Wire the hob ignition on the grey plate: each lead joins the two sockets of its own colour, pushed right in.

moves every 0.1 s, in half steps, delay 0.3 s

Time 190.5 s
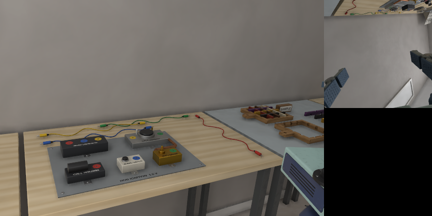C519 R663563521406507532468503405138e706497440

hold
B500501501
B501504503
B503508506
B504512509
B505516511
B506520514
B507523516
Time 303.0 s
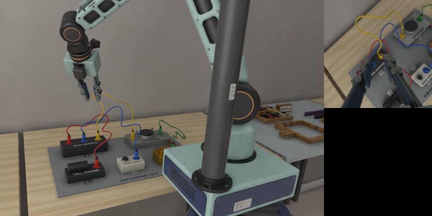C519 R443575488504584554600500493029e513472430

hold
hold
hold
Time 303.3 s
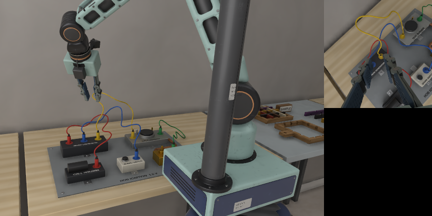C519 R443575488504584554600500493029e513472430

done
